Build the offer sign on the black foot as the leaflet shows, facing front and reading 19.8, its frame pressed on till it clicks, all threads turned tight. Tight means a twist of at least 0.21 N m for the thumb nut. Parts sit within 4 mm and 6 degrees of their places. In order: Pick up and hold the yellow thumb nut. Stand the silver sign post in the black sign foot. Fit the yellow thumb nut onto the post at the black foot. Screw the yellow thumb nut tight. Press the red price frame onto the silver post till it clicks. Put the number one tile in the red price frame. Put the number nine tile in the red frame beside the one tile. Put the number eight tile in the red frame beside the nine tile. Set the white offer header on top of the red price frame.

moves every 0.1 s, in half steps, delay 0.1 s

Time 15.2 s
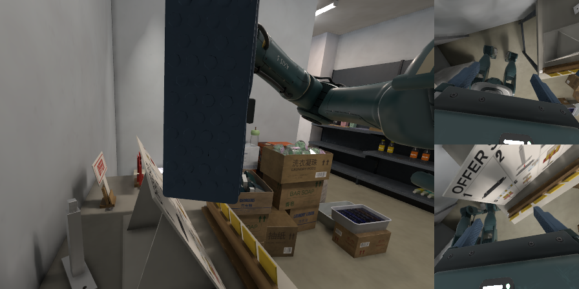C512 R502529328501600500509500600110e560496369 L498507248500600500509500600110e499439174

hold
B498499500
B494495500
B489490500
B483485500
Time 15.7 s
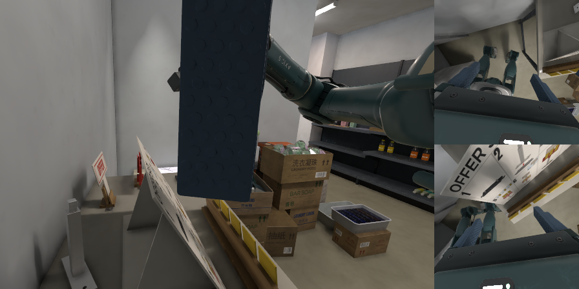C512 R504529329501600501509499600110e561496370 L500507249500600500509500600110e500439175

B478480500
B473476500
B469473500
B466470500
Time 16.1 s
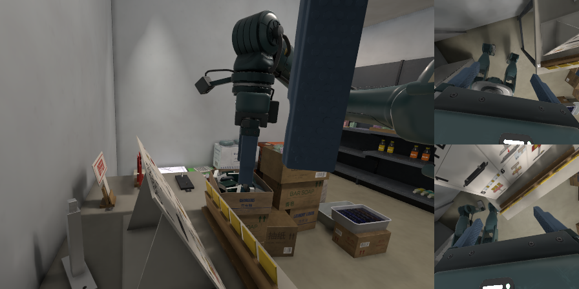C512 R515529338501600501509499600110e571496378 L511507258500600500509500600110e510439182

B464467500
B462465500
B460464500
B459464500
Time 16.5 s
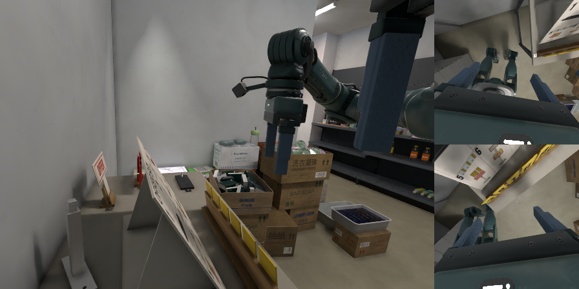C512 R533529351501600500509500600110e588496391 L529507271500600500509500600110e527439195

B460465500
B461466500
B463467501
B466469501
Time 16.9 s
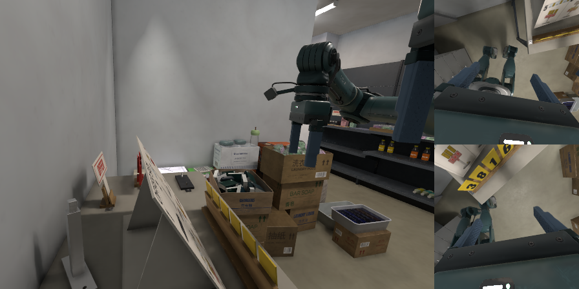C512 R550529363501600500509500600110e608496405 L546506284500600500509500600110e546439209

B469473500
B473476500
B478480500
B483485500
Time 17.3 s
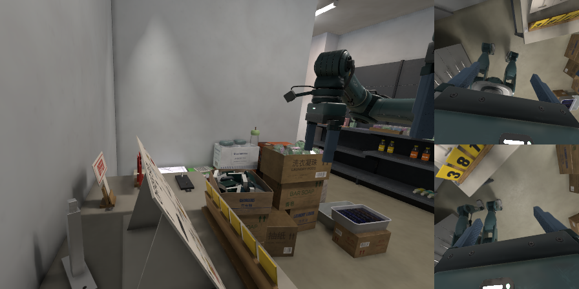C512 R567529376500600500509500600110e623496416 L563506296500600500509500600110e562439221

B488490500
B493494500
hold
B501497500
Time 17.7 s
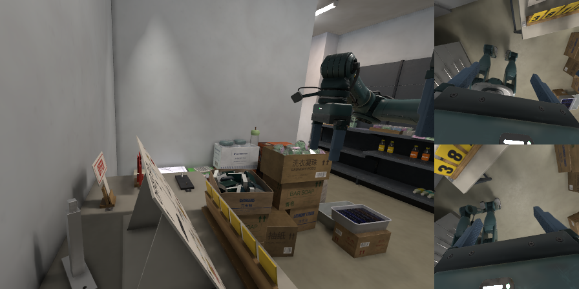C512 R572529379500600500509500600110e629496421 L568506300500600500509500600110e568439225

B502494500
B501491500
B501488500
B501484500
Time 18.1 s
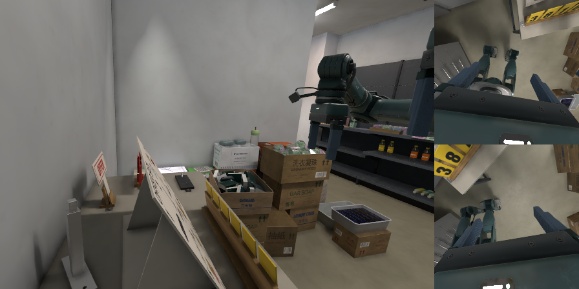C512 R571529382501600500509499600110e629496423 L567507303500600500509500600110e568439227

B501481499
B502479499
B503477500
B503474500
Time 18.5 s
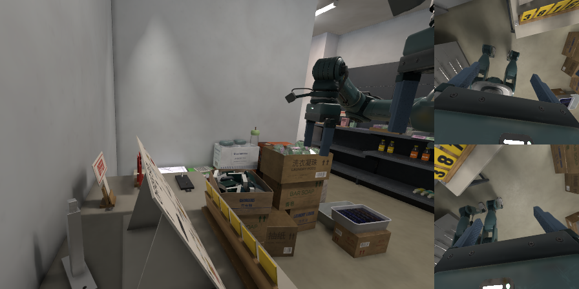C512 R571529391501600500509500600110e629496431 L567506311500600500509500600110e568439236

B503472500
B503470500
B503467500
B503466499
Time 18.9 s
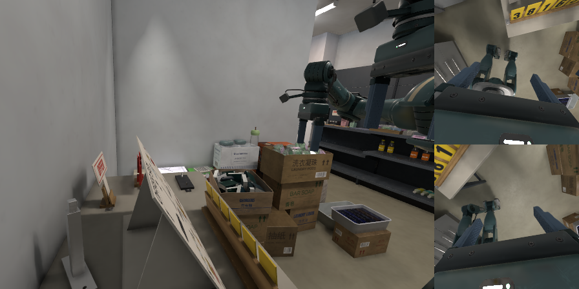C512 R571529402501600500509499600110e628496444 L567506322500600500509500600110e567439248

B504465499
B504464500
B504463500
B504462500
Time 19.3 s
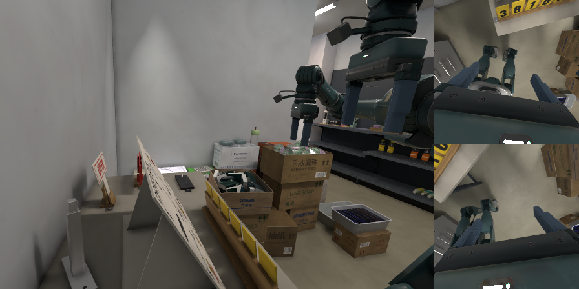C512 R571529420501600500509499600110e628496459 L566507340500600500510500600110e567439264

B504461499
B504462499
B504462500
B504462500
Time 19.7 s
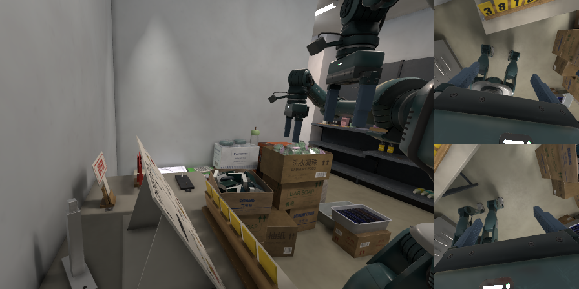C512 R571529438501600500509500600110e628496477 L566507358500600500510500600110e567439281

B504463500
B504465500
B503466499
B503467499
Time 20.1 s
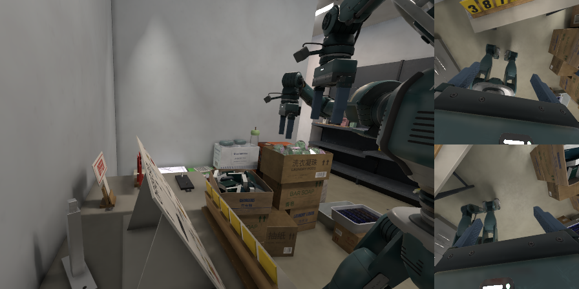C512 R570529454501600500509500600110e628496493 L566507374500600500510500600110e566439298

B503468500
B503470500
B503473500
B503476500
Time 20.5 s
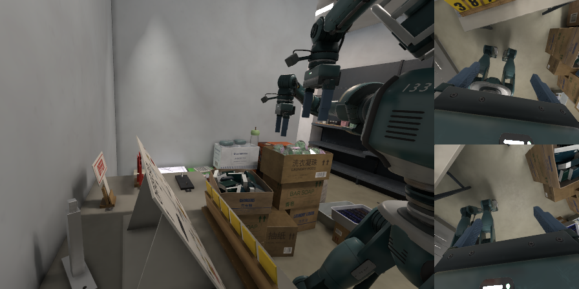C512 R570529468501600500509500600110e628496508 L566507389500600500510500600110e566439313

B503478500
B502480499
B502483499
B501486500
